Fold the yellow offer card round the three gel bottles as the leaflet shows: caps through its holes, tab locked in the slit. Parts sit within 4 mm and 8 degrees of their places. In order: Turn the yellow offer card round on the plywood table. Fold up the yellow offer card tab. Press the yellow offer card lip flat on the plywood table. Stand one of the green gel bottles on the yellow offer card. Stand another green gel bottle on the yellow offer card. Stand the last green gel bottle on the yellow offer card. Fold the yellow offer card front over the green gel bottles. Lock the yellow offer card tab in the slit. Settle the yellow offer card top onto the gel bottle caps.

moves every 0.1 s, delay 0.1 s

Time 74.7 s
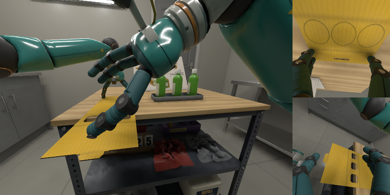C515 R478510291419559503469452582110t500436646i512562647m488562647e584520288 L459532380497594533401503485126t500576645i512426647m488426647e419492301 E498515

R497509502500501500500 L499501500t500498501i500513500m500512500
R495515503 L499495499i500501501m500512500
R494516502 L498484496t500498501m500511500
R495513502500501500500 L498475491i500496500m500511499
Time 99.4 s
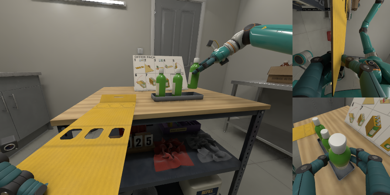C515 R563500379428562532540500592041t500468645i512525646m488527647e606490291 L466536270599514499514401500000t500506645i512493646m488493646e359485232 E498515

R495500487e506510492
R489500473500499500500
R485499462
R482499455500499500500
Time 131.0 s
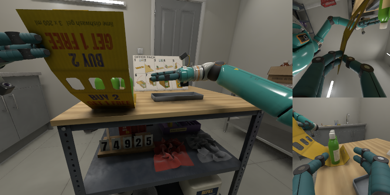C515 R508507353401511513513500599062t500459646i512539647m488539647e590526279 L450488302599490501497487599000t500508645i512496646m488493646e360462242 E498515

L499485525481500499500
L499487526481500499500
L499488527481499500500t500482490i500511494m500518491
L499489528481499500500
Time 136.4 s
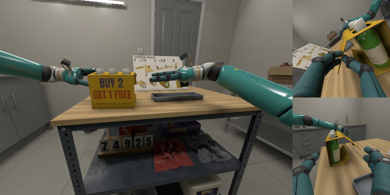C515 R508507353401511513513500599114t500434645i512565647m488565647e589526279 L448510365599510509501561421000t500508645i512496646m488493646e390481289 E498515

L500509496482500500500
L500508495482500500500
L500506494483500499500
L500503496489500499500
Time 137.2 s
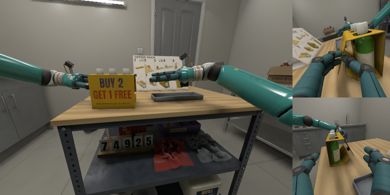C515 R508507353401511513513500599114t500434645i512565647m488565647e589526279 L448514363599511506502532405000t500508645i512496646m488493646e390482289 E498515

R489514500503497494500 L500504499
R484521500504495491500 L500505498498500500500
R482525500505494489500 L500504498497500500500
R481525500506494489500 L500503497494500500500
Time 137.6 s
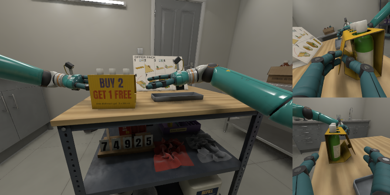C515 R502516353403522507506494600114t500434645i512565647m488565647e586524283 L448516362599511506502530405000t500508645i512495646m488493646e390482289 E498515

R482523500505494489500 L500503497491501500500e502496501
R486518500504495491500 L500501496489501500500
R492512501503497494500 L500499496488500500500
R496506500 L500498496487500499500t500482490i500509496
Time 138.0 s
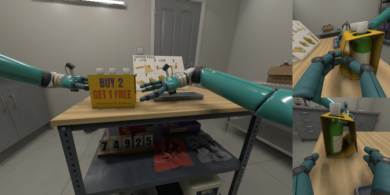C515 R497524353406534502497487599114t500434645i512565647m488565647e583521286 L448516360599512504502515401000t500508645i512496646m488493646e390481289 E498515

L500498496486500499500
L500499496486500500500
L500500495487500500500
L500500497491500500500
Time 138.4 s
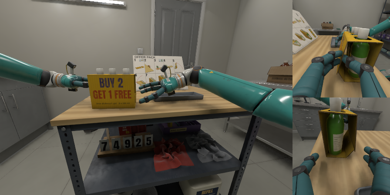C515 R496524353406535502497487599114t500434645i512565647m488565647e583521286 L448516359599512502502496400000t500508645i512496646m488492646e389479289 E498515

hold
hold
hold
R488500499t500509500i500493500m500491500 L500502499501500500500t500484491i500507497m500518491
R476501498t500513500i500489500m500488500 L500504499502500500500t500485492i500505498m500517492
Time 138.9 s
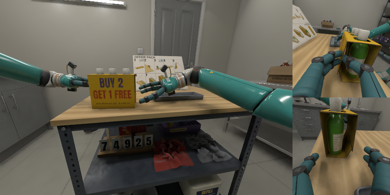C515 R496524353406535502497487599114t500434646i512565647m488564647e582521287 L448516358599512501502493400000t500508645i512496646m488492646e389479289 E498515

R471501497i500489500m500488500 L500504499t500486493m500516492
R472501497t500507500i500489500m500488500 L500502499499500500500t500487493i500505498
R480499499t500504500i500489500m500488500 L500499499t500487494i500504499
R489500500t500492500i500489500m500495500 L500498499t500488494
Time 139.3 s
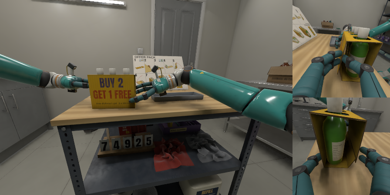C515 R484524352406535502497487599087t500446646i512551647m488549647e576522289 L448517358599512502502494400000t500508645i512495646m488492646e389480288 E498515

Rt500491500i500496500m500495500 L500497500499501500500
R499500499t500494500i500501500m500499500 L500498500498501500500
Rt500509500i500498500m500496500 L500499499497500500500
R501500498t500510500m500498500 L500500498497500500500
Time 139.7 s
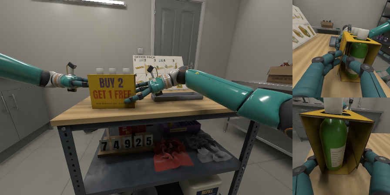C515 R483524352406535502497487599089t500439646i512545647m488544647e575522289 L448516358599512501502492400000t500508645i512495646m488492646e389479289 E498515

R501500497t500511500 L500500498496500500500
R500500497t500507500 L500500498494500500500
R500501497t500506500i500500499 L500500498495500500500
Ri500496500m500496500 L500500499497500500500
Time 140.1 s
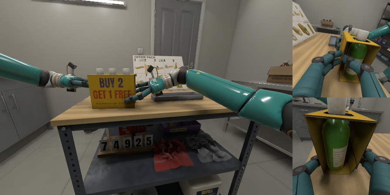C515 R483524351406535502497487599075t500450646i512543647m488542647e576522288 L448516357599512500502486401000t500508645i512495646m488492646e389479288 E498515

R500500499t500508500i500492500m500492500 L500500499498500500500
Rt500512499i500488499m500489499
Rt500512499
Rt500515499i500487499m500489499
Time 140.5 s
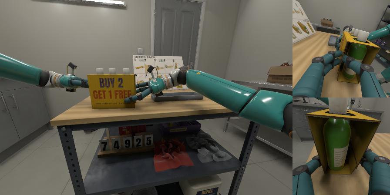C515 R483525350406535502497487599070t500453646i512542647m488539647e576522288 L448516357599512500502484401000t500508645i512495646m488492646e389479288 E498515

Rt500513499
Rt500510499i500491499m500493499 Lt500488494m500515493
Rt500507500i500493500m500496500
Rt500505500i500495500m500498500
Rt500503500i500497500m500499500 Lt500494497i500502499m500507497
Rt500501500i500499500m500499500 Lt500499500i500501500m500501500
Rt500499500i500501500m500501500 Lt500501500i500498500m500498500
Rt500498500i500503500m500503500 Lt500502500i500497500m500497500
Rt500497500i500504500m500504500 Lt500503500i500496500m500496500
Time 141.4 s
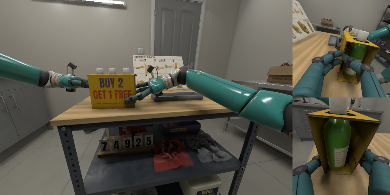C515 R483525350406535502497487599071t500452645i512542647m488539647e576522288 L448516357599512500502484401000t500510645i512494647m488491647e389479288 E498515

Rt500492500i500509500m500512500 Lt500506500i500491500m500495500
Rt500487500i500515500m500518500 Lt500506500
Rt500492500m500515500 Lt500503500m500497500
hold
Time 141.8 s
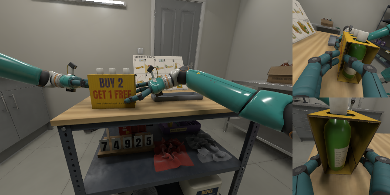C515 R483525350406535502497487599094t500442646i512553647m488553647e576522288 L448516357599512500502484401012t500516645i512487646m488486647e389479288 E498515

hold
hold
hold
R507498500
R518495500 L500500501
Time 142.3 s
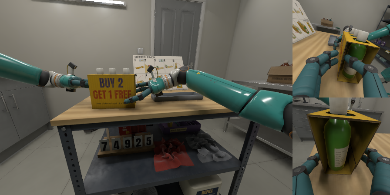C515 R483524350406535502497487599100t500441646i512558647m488558647e577522288 L448516357599512500502484401014t500516645i512485647m488485647e389479288 E498515

R527492501 L500500502
R532488501 L500500502
R535481501e520494496 L500500502
R537474501e520491498
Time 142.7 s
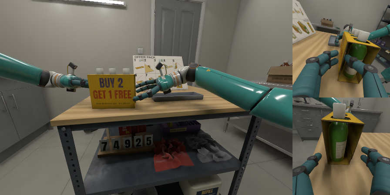C515 R495520350406535502498487599100t500441646i512558647m488558647e585521286 L448516358599512500502484401014t500516645i512485647m488485647e390479289 E498515

R533473501
R524479501 L500500500
R514487501
hold
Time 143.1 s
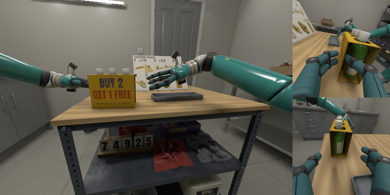C515 R507510351406535502498487599100t500441646i512558647m488558647e591517286 L448516358599512500502484401014t500516645i512485647m488485647e390479289 E498515

R501499500
hold
hold
R495492499499502496500t500510500i500493500m500492500 L489500500
R489484498497503491500t500513500i500489500m500489500 L477500499
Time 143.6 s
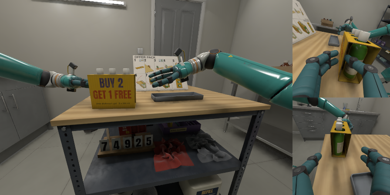C515 R508509351406535502498488599099t500441646i512558647m488558647e592516287 L448516358599512500502484401014t500516645i512485647m488485647e390479289 E498515

R484476497496504487500i500489500m500489500 L470499495501500500500
R481472496496505484500t500506500i500489500m500489500 L468497491503500500500
R480470495496506483500t500503500i500489500m500489500 L468493483505500500500
R479471495496506483500t500503500i500489500m500488500 L470490476507500500500
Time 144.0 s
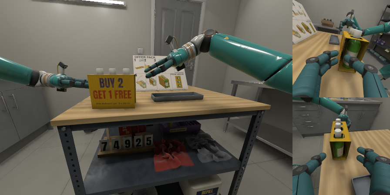C515 R501499349416553506502493600074t500454646i512545647m488544647e590502296 L435515355599512501502487401014t500516645i512485647m488485647e385479285 E498515

R476473496496505483500t500506500i500488500m500488500 L477491478506500500500
R474476497496505483500t500508500i500488500m500488500 L485494484504500500500
R470480497496505483500t500511500i500495500m500495500 L493497492502501500500
R466484497496505482500t500512500i500494500m500495500
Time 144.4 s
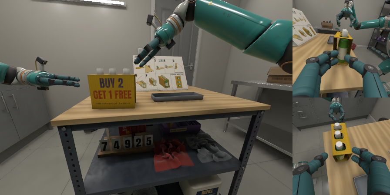C515 R489489349432573507508498600053t500460646i512531647m488530647e576484308 L424512347599512503504494400014t500516645i512485647m488485647e376475278 E498515

R461490498496504482500t500501499i500497499m500497499 L500500500
R458495499497504483500t500504499i500492499m500493499
R456500498498504483500t500501500i500499500m500499500
R455503498498504484500t500508499i500496499m500497499
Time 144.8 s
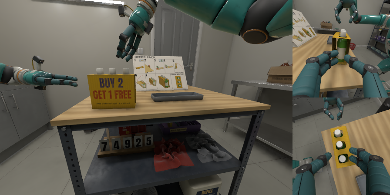C515 R475486348453588507515501599041t500467645i512525646m488526646e554468310 L426512347599512501502495400014t500516645i512485647m488485647e378475278 E498515

R459507499499503486500t500502500i500502500m500502500
R465510500499502489500t500502500i500499500m500499500
R475514500500501494500i500502501m500502501
R486515500500501498500
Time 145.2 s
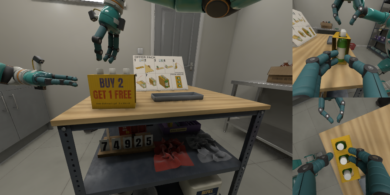C515 R458489347471596505519500598037t500471645i512525646m488525646e533460307 L426512347599512501502495400014t500516645i512485647m488485647e378475278 E498515

R495510500
Ri500501500m500501500
hold
R500500500
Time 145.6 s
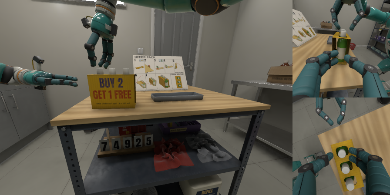C515 R456493347472596506520500598038t500472645i512527647m488527647e532461306 L426512347599512501502495400014t500516645i512485647m488485647e378475278 E498515

R500501501t500503501i500496500m500496500 Lt500504500i500496500m500495500
R500506501t500504501 Lt500513500i500487500m500487500
R500511500t500501500i500498500m500498500 Lt500517500i500483500m500482500
R501513500t500507498i500494499m500494499 Lt500514500i500486500m500486500
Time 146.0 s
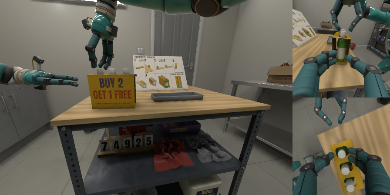C515 R456495347472596506520500598032t500474646i512524647m488524647e532463307 L426512347599512501502495400035t500527646i512475647m488475647e378475278 E498515

R501511501t500502500i500499500m500499500
R501507501t500501500e501509500
hold
hold
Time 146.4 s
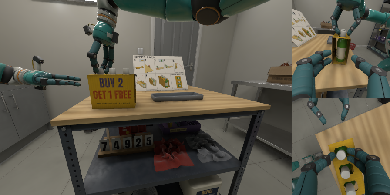C515 R457498348472596506520500598029t500476645i512522647m488522646e533466307 L426512347599512501502495400050t500534646i512467647m488467647e378475278 E498515

Ri500501500m500501500
Rt500504500i500495500m500496500 Lt500504500i500496500m500496500
R499500500t500511500m500490500 Lt500512500i500487500m500487500
Rt500510500i500495500 Lt500519500i500480500m500481500
Rt500499500i500495500m500495500 Li500484500m500484500
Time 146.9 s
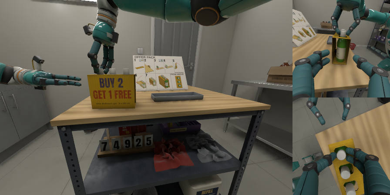C515 R456498348472596506520500598017t500483646i512518647m488517647e532466307 L426512347599512501502495400071t500545646i512456647m488456647e378475278 E498515

Rt500501499i500499499m500499499
Rt500507497i500496498m500495498
Rt500514495i500494497m500493497
Rt500515494i500491497m500490496
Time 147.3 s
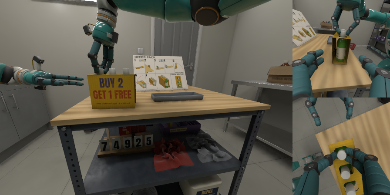C515 R456498348472596506520500598016t500484645i512517646m488516646e532466307 L426512347599512501502495400089t500554646i512448647m488448647e378475278 E498515

hold
Rt500513495
Rm500490497
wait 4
R500499500
R499498499
R498498499
R497498499
